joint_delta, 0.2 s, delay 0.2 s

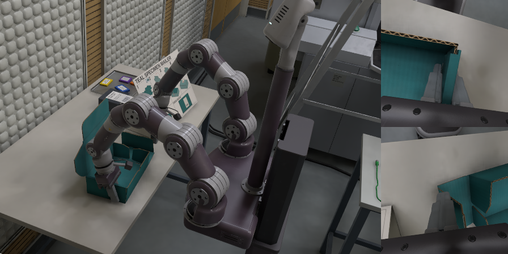R joints 13 21 27 103 26 37 -39, 406 -209 76, -2 28 -96, -6 96 28, 0. L joints -9 40 21 88 6 49 9, 411 112 20, -32 -3 -95, -8 100 0, 14. Torso joints 716. Base. Camera -132 1134 1125, 23 -80 -55, -93 -35 11

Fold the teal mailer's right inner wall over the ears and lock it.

R476513483467548555496530 L502523495482503526491499 B500500500
